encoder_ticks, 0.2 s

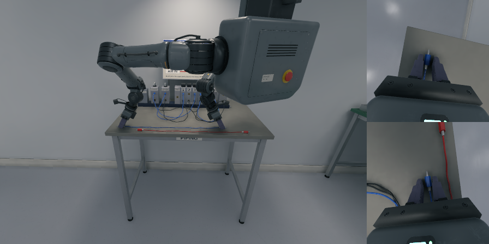R joints 95 -14 -130 104 -70 17 134, 258 -63 17, -19 -46 -87, -93 38 0, 25. L joints 90 56 -123 90 -63 -30 13, 495 509 17, 19 46 -87, 93 -38 0, 25. Torso joints 617. Base. Camera -524 539 504, 82 -36 -44, -39 -92 2
3130,1890,571,3232,1254,2247,3576,25,3067,2690,650,3074,1330,1710,2199,25,617,0,0,2048

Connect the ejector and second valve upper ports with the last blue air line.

3129,1890,571,3232,1256,2246,3576,1,3066,2691,649,3074,1332,1709,2198,0,617,0,0,2048
